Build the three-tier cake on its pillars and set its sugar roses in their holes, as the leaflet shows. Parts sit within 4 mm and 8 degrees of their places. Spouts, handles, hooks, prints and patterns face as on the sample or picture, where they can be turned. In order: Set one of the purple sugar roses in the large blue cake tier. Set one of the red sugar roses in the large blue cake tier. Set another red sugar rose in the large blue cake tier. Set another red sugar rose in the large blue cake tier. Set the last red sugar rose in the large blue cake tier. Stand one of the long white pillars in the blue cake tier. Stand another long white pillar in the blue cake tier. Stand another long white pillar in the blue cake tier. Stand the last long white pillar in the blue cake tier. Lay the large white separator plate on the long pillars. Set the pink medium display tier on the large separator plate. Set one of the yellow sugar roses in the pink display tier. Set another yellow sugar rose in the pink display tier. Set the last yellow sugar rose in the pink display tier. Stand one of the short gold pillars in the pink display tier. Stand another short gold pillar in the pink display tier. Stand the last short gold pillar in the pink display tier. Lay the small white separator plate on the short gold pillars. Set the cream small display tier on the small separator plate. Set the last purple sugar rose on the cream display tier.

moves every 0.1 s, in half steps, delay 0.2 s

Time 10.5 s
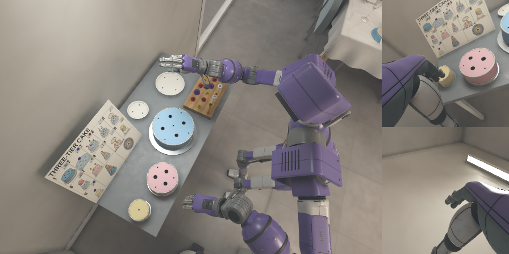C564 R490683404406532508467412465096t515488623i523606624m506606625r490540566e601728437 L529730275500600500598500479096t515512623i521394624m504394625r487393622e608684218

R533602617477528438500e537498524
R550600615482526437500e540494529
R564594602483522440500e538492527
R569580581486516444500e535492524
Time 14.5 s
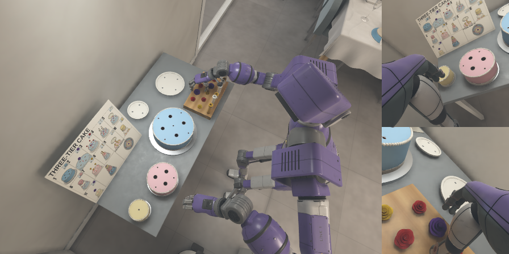C564 R535776447500600500401500511069t515505625i524588626m506588625r490540566e632736437 L529730275500600500598500479096t515512623i521394624m504394625r487393622e608685218

R494526500t500511500i500489500m500488500
R498514499t500510500i500488500m500489500
R500504500t500510500i500494500m500495500
Rt500503500i500495500m500496500
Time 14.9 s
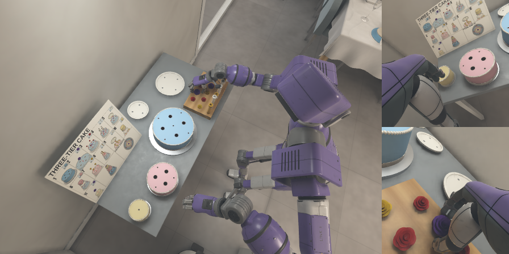C564 R534783448500600500401500511041t515518625i524575626m506574625r490540566e631737435 L529730275500600500598500479096t515512623i521394624m504394625r487393622e608685218

R500498500t500501499i500497499m500498499
R500482500t500505499i499495499m500496499r500500498
R500464500t501510497i499494498m500495498r500500497
R498446493t501511498i499494499
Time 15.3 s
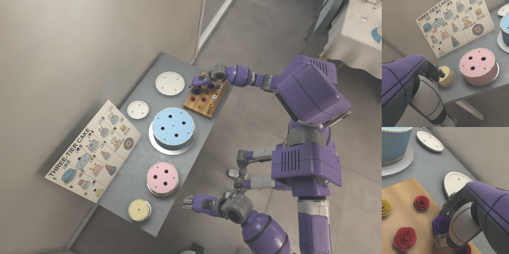C564 R534782448500600500401500511034t515521625i524570626m506570625r490540566e631737435 L529730275500600500598500479096t515512623i521394624m504394625r487393622e608685218

R490436483t501512498i499493499m500494499r500500497
R478434459m500495499r500500497
R467438437e455508484
R461446423r500500497
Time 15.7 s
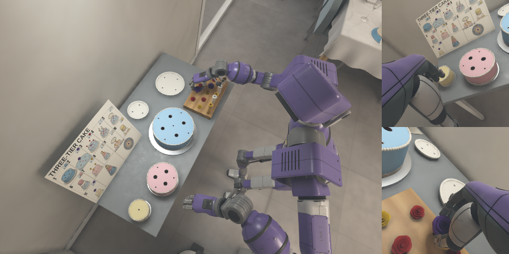C564 R533772446500600500401500511032t515522624i524569626m506569625r490540563e630736437 L529730275500600500598500479096t515512623i521394624m504394625r487393622e608685218

R456454416
R454460415
R455464413r500501498
R453468411
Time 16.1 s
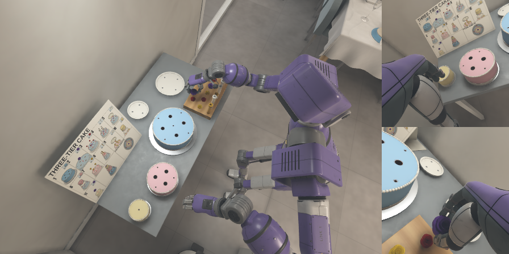C564 R523759428500600500401500511032t515522624i523569626m506568625r490540559e615738431 L529730275500600500598500479096t515512623i521394624m504394625r487393622e608685218

R453472411
R453474411r500501498
R454478409
R453482407
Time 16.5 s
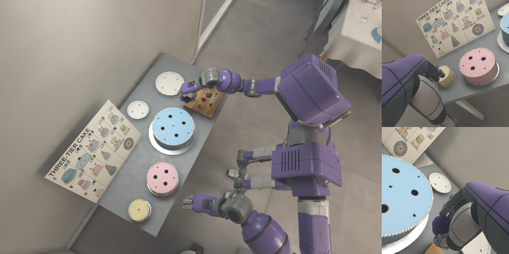C564 R513753409500600500401500511032t515522624i523569626m506568625r490541557e600738422 L529730275500600500598500479096t515512623i521394624m504394625r487393622e608685218

R452488408e444482454
R456504416e451478472
R463520428e462478486
R478534453e481490495
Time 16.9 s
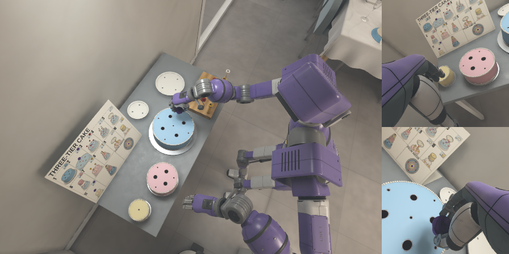C564 R503749389500600500401500511032t515522624i523569626m506568625r490542556e588734412 L529730275500600500598500479096t515512623i521394624m504394625r487393622e608684218

R489534480499500502500e498496506
R499524498e504500509
hold
hold
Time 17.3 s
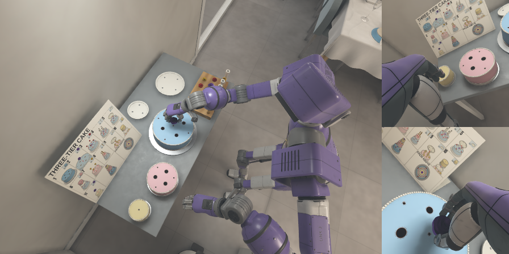C564 R499756381500600500401500511032t515522624i523569626m506568625r490542556e586732412 L529730275500600500598500479096t515512623i521394624m504394625r487393622e608685218

hold
R499514502
R498526501
R499530502
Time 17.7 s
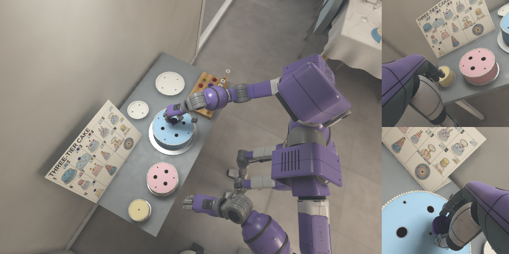C564 R499756381500600500401500511032t515522624i523569626m506568625r490542556e586733412 L529730275500600500598500479096t515512623i521394624m504394625r487393622e608685218

R500528500
R500532500
R500530500
R500526500
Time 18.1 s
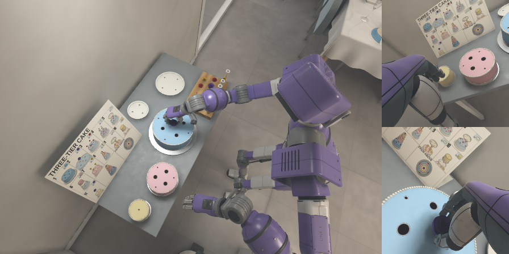C564 R498763381500600500401500511032t515522624i523569626m506568625r490542556e588734412 L529730275500600500598500479096t515512623i521394624m504394625r487393622e608685218

R500520500
hold
hold
hold
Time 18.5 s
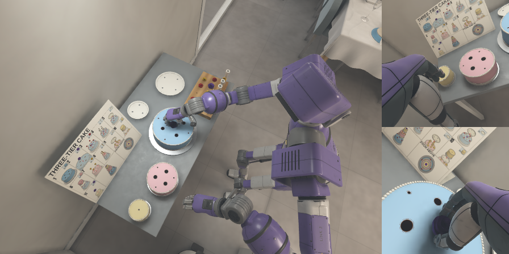C564 R498767381500600500401500511032t515522624i523569626m506568625r490542556e589735411 L529730275500600500598500479096t515512623i521394624m504394625r487393622e608685218

Rt501506499i500496499m500497499
R499500502t499500500i500499500m500499500
Rt500499500i500501500m500501500
R499496502t500499500i500502500m500502500
R500478500t500498500i500503500m500503500
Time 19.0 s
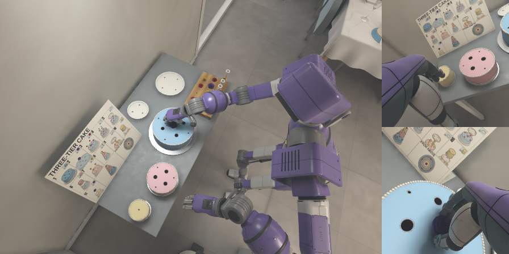C564 R498767381500600500401500511034t515520625i524570626m506569625r490542556e589735411 L529730275500600500598500479096t515512623i521394624m504394625r487393622e608685218

R503456503t500497500i500503500m500503500
R515444521t500492500i500509500m500509500r500499504
R529448545t500489500i500512500m500513500r500498506
R543466572t500493500r500498506
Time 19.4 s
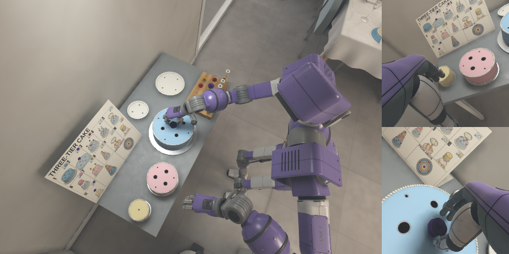C564 R500760383500600500401500511043t515516625i524575626m506574625r490542556e588734413 L529730275500600500598500479096t515512623i521394624m504394625r487393622e608685218

R553486587r500499506
R558504592e566500571
R559512590r500500503e573496569
R557518590e577492562
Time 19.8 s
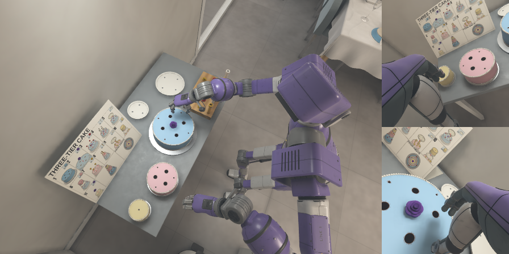C564 R509755398499600500401499511060t515509625i524584626m506584625r490540564e595734423 L529730275500600500598500479096t515512623i521394624m504394625r487393622e608685218

R555524589
R553530589
R549538586
R544550582
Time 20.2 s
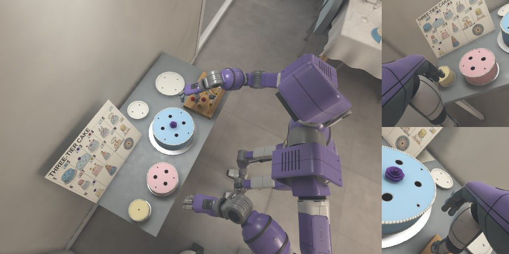C564 R523761419500600500401500511060t515509625i524584626m506584625r490540566e616732439 L529730275500600500598500479096t515512623i521394624m504394625r487393622e608685218

R533560571
R517560546
R499548518
R495528503
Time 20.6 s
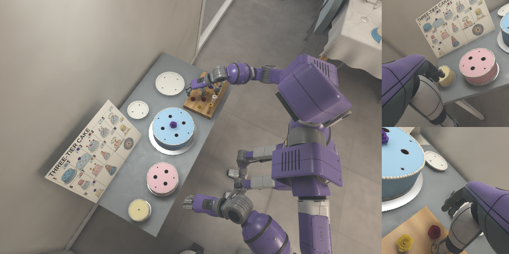C564 R530771434500600500401500511060t515509625i524584626m506584625r490540566e627730444 L529730275500600500598500479096t515512623i521394624m504394625r487393622e608685218

R498510499
hold
hold
R494518498t500505500i500496500m500494500
R490536497t500511500i500490500m500489500
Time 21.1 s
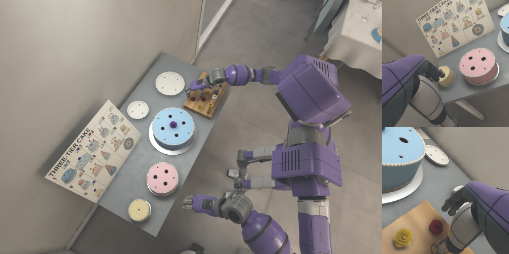C564 R529776435500600500401500511060t515509625i524584626m506584625r490540566e628731443 L529730275500600500598500479096t515512623i521394624m504394625r487393622e608684218

R490536499t500511500i500489500m500488500
R492526500t500511500i500488500m500488500
R496514501t500510500i500487500m500488500
Rt500510500i500493500m500495500
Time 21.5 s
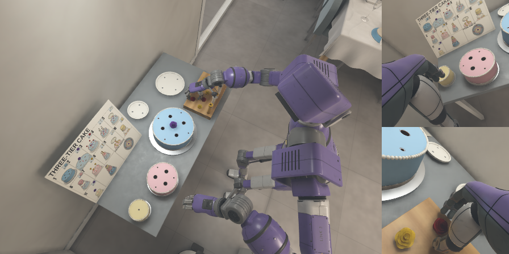C564 R528782434500600500401500511039t515519625i524574626m506573625r490540566e626733440 L529730275500600500598500479096t515512623i521394624m504394625r487393622e608684218

R500500500t500504500i500494500m500495500
R500498500t500502499i500497499m500498499
R500482500t501506498i499495498m500495498r500501499
R500462500t501511497i499494498m500494498r500500497
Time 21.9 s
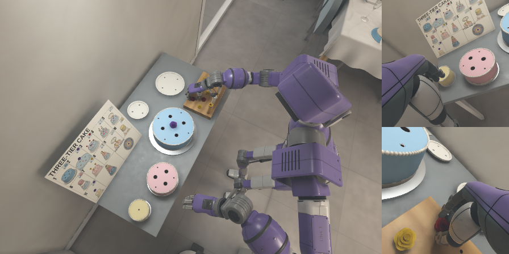C564 R527783434500600500401500511025t515526625i524566626m506566626r490540566e626733440 L529730275500600500598500479096t515512623i521394624m504394625r487393622e608684218

R499444498t501512497m500495498
R496434491t501513497i499494499m500494498r500500497
R485424471t501512497r500500497
R474426452i499493498
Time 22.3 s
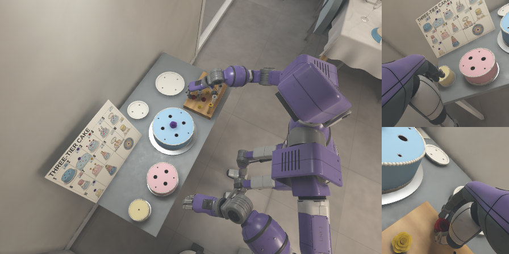C564 R527774434500600500401500511023t515526624i524564626m506564625r490540563e625730443 L529730275500600500598500479096t515512623i521394624m504394625r487393622e608684218

R464436434r500500497
R459446421
R456456416r500501497
R453464413
